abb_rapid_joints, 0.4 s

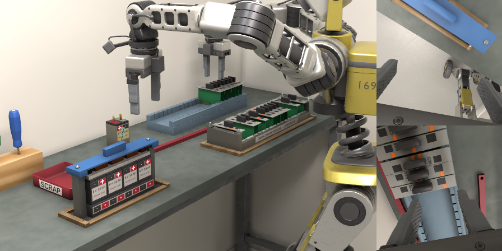R joints 104 58 -104 81 -82 89 -49, 494 -373 151, -1 0 -100, -95 32 1, 50. L joints -26 124 30 94 120 -88 20, 419 381 265, 0 0 -100, 0 -100 0, 110. Torso joints 422. Base. Camera -183 1695 687, 33 -89 -32, -94 -35 -1
T_ROB_R: MoveAbsJ [103.8,57.9,-104.0,80.9,-82.1,89.1,-49.2], vmax, fine, tool0;
T_ROB_R: g_MoveTo 49.8;
T_ROB_L: MoveAbsJ [-25.7,124.1,29.9,94.2,120.2,-87.6,19.9], vmax, fine, tool0;
T_ROB_L: g_MoveTo 110.0;
Set_torso [421.8];
Set_base [0.0,0.0,0.0];

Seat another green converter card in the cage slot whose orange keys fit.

T_ROB_R: MoveAbsJ [102.6,54.9,-103.7,72.6,-82.3,89.0,-54.7], vmax, fine, tool0;
